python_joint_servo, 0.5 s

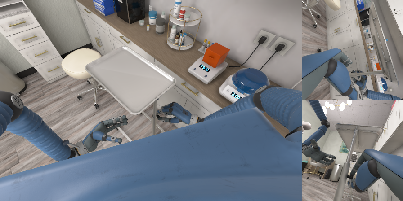R joints 42 41 58 65 -114 71 14, 507 -201 606, 38 74 -55, 53 31 79, 7, tips 27 50 198, 30 96 199, 11 70 106, -18 66 94. L joints 68 11 3 83 -78 87 98, 437 65 710, -20 -97 12, -90 23 38, 154, tips 26 17 196, 37 -167 199, 7 -168 200, -22 -169 194. Torso joints 319. Head -16 56. Camera 87 -21 1471, 54 -15 -83, -27 -96 0
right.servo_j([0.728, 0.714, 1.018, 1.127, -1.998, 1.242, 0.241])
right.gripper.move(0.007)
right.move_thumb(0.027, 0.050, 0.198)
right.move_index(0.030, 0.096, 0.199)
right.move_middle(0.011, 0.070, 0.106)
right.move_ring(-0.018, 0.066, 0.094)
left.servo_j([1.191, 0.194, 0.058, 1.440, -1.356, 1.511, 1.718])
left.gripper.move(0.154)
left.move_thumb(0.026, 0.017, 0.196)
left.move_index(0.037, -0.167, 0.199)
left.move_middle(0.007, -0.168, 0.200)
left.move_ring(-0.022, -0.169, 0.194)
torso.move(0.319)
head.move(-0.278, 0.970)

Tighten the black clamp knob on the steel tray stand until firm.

right.servo_j([1.008, 0.855, 0.913, 1.499, -1.866, 0.661, 0.284])
right.gripper.move(0.000)
right.move_thumb(0.030, 0.078, 0.188)
right.move_index(0.034, 0.070, 0.190)
right.move_middle(0.011, 0.072, 0.101)
right.move_ring(-0.018, 0.068, 0.090)
left.servo_j([1.192, 0.194, 0.057, 1.443, -1.355, 1.509, 1.716])
